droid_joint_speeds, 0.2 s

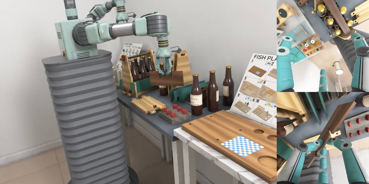R joints 95 53 -102 114 -121 97 -7, 452 -265 209, 1 0 -100, -78 -62 0, 11, tips 0 -8 146, 14 9 148, -14 9 148. L joints 113 44 -84 114 -111 129 -62, 407 198 428, 0 0 -100, 0 -100 0, 142, tips 0 82 147, 71 -41 147, -71 -41 147. Torso joints 493. Base. Camera -226 -1399 538, 38 87 -31, 90 -43 -11

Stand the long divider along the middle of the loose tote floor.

[-0.15, 0.03, 0.14, 0.59, -0.21, 0.14, 1.25, 1.00, 0.000, 0.000, 0.000, 0.000, 0.000, 0.000, 0.000, 0.000, 0.000, 0.00, 0.00, 0.00, 0.00, 0.00, 0.00, 0.00, 0.00, 0.000, 0.000, 0.000, 0.000, 0.000, 0.000, 0.000, 0.000, 0.000, 0.000, 0.000, 0.000, 0.00]
